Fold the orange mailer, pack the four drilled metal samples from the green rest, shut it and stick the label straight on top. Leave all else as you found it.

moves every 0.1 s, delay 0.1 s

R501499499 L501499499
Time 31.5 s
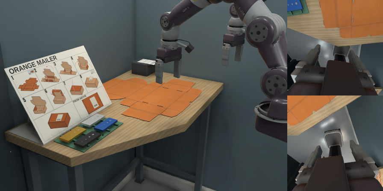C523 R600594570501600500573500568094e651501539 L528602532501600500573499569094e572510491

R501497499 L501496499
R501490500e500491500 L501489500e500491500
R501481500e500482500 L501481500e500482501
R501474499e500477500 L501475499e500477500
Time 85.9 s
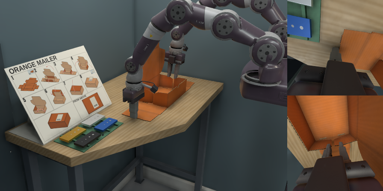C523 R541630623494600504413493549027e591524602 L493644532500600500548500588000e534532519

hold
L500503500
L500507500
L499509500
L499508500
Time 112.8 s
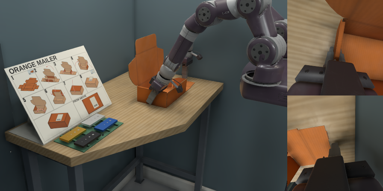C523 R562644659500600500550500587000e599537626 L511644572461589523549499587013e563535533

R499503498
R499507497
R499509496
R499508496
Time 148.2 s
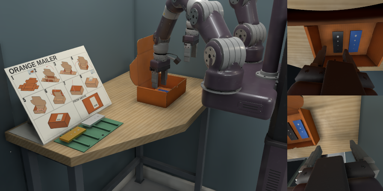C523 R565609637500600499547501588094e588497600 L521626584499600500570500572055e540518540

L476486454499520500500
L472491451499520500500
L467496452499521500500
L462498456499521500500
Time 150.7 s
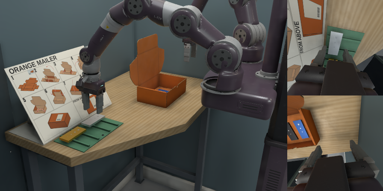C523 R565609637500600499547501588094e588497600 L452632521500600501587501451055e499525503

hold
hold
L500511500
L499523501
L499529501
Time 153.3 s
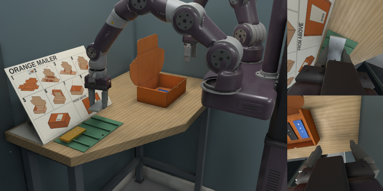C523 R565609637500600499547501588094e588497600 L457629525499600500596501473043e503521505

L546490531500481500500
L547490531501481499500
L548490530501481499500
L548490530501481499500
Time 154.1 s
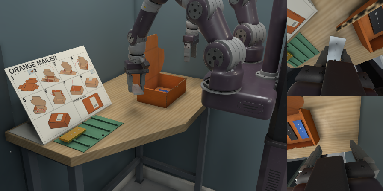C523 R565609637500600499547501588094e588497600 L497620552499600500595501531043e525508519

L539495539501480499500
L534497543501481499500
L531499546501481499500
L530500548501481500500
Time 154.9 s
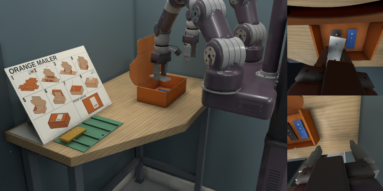C523 R565609637500600499547501588094e588497600 L523620586499600498567502574043e542516539

L521517536501486499500
L515530525501491499500
L508542513
L503547505
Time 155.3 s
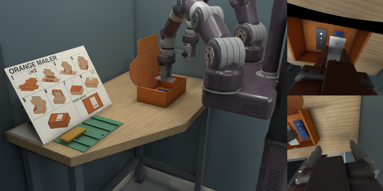C523 R565609637500600499547501588094e588497599 L531629603500600498549502587043e546529548

L501539500
L501524499502500501514
L501510499501500501513
hold
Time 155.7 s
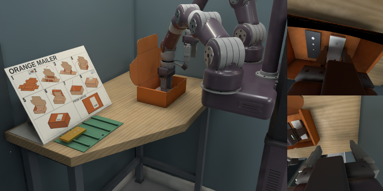C523 R565609637500600499547501588094e588497599 L532643603500600499549501587047e546540552

hold
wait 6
L500499498
hold
hold
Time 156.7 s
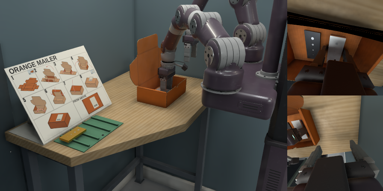C523 R565609637500600499547501588094e588497599 L532644603499600499549501587056e546541552

hold
L499476497500505500500
L498454494500511500500
L494446488500515500500
L490454479500516500500
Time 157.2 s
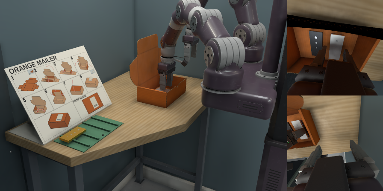C523 R565609637500600499547501588094e588497600 L531638603499600500553501585056e546533550

L484468467500516500500
L478481456499516500500
L475490450499516500500
L474494448499515500500
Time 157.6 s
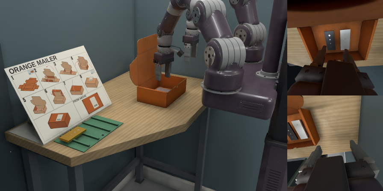C523 R565609637500600499547501588094e588497600 L525621590499600501573500568056e543518540

L474495448499515500500
L474496448498515500500
L471497449498514500500
L468498452499514501500
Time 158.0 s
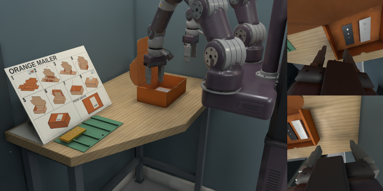C523 R565609637500600499547501588094e588497600 L514619570500600501586500551056e537509529

L464500455499515501500
L461501456499515500500
L459501458499514500500
L459502459499514501500
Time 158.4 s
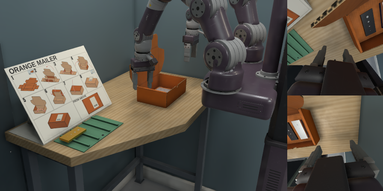C523 R565609637500600499547501588094e588497600 L502619553500600501594500534056e528506519

L460502459499515501500
L460501458499515501500
L459501458499514501500
L459502459499514501500
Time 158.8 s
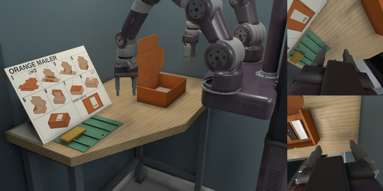C523 R565609637500600499547501588094e588497600 L483620535500600501599500511056e519508510

L459502459499515501500
L459502459499515501500
L459501459499514501500
L459501459500514501500
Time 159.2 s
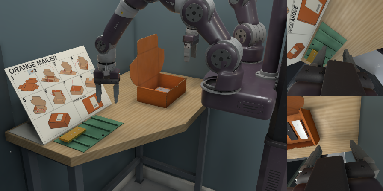C523 R565609637500600499547501588094e588497600 L465621519500600500600500490056e509512501

L459501459500514501500
L460502459499514501500
L462503461499514501500
L467506466499513501500
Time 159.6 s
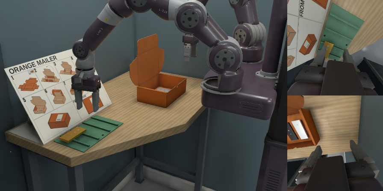C523 R565609637500600499547501588094e588497600 L448622502500600501596500470056e500519491

L478518477499513501500
L489528488500512501500
L496522495500507501500
hold
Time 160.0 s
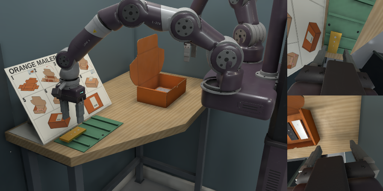C523 R565609637500600499547501588094e588497600 L438629492500600501588500453056e494529486

L501500500
hold
hold
hold
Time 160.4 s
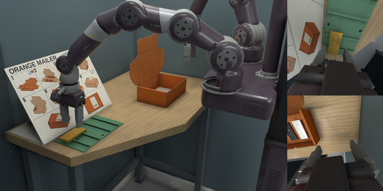C523 R565609637500600499547501588094e588497600 L438631492500600501588501452056e493531486

hold
L501499501
hold
hold
hold
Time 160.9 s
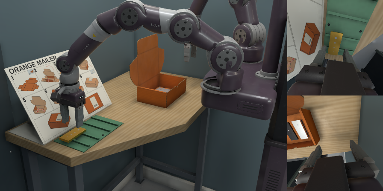C523 R565609637500600499547501588094e588497600 L438631492500600500588501452056e493531486

L500511500
L500523501500501500500
L500529501
L500527500
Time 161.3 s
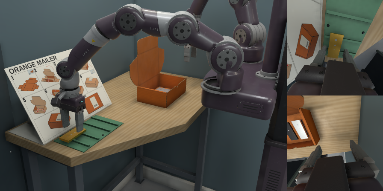C523 R565609637500600499547501588094e588497600 L438638493500600500587500451056e492535486

L501516500
L501505500
hold
L501499499500500500460
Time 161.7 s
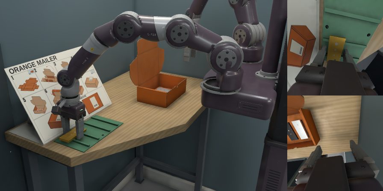C523 R565609637500600499547501588094e588497600 L438644493500600500587500451056e490540486

L501499499500500500460
L501499499500500500460
L501499500500500500490
L501499500500500500490
L501499500500500500490
hold
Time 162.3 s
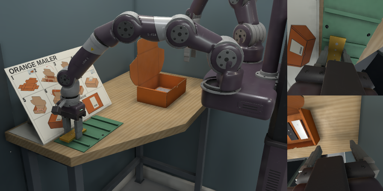C523 R565609637500600499547501588094e588497600 L438644493500600500587500451043e490540486

hold
L502478500500493500500
L504459502500486501500
L511455510500483501500
L523468520500483500500
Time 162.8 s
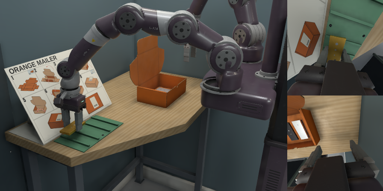C523 R564609637500600499547501588094e588497600 L438636493499600500591501460043e492534486

L532480529500483499500
L537487535500483499500
Re499502501 L541491538501483499500e517476523
L542492539501483500500
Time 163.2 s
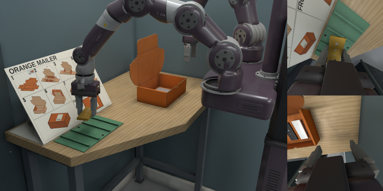C523 R565609637500600499547501588094e588497600 L450627504499600500599501483043e500522493

L542492538501483500500
L542492538501483499500
L542491539501482499500
L542492539500482499500
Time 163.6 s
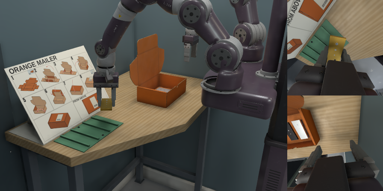C523 R565609637500600499547501588094e588497599 L469624522499600500599501512043e508513502

L541492538500483500500
L542492538501483500500
L542492538501482499500
L542491538501482499500
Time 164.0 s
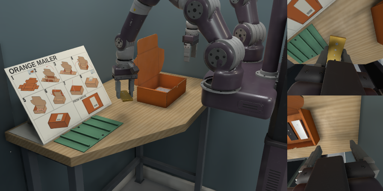C523 R565609637500600499547501588094e588497599 L486622538499600499593502536043e518508512

L541492538501483500500
L541492539501483500500
L539494541501482499500
L536495543501482499500
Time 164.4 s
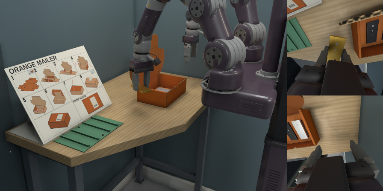C523 R565609637500600499547501588094e588497599 L500620552499600499583502556043e529506520

L532498545501482499500
L530500547502483500500
L528502548502482500500
L526505546501483500500
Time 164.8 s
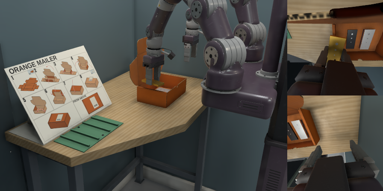C523 R565609637500600499547501588094e588497599 L515620573499600499564501577043e537510530

L521517536501487500500
L515529526502491500500
L508542513
L503547504
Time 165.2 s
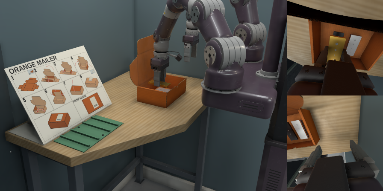C523 R565609637500600499547501588094e588497599 L523629587499600499549501587043e541520541

L501538500
L501523499501500500514
L501509499500500500512
L501502498500500500500
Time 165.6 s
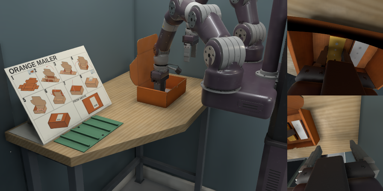C523 R565609637500600499547501588094e588497599 L523643588500600499549501587045e539532546

hold
R500499499
hold
hold
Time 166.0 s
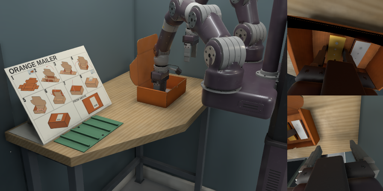C523 R565609637500600499547501588094e588497599 L523644588500600499549501587055e539532546

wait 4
L500499498
hold
hold
hold
R497498491501493500500 L500475499500506501504
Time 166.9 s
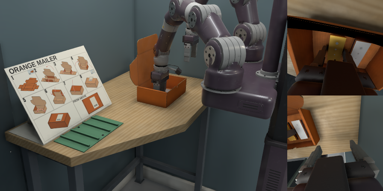C523 R565609637500600499547501588094e588497599 L523644587500600499549501587055e539532546

R493497484502486501500 L499453498500513501509
R491496479502483501500 L498443492500516501500
R491496479501482501500 L496449484500516501504
R491496480501482501500 L491460471499517502500
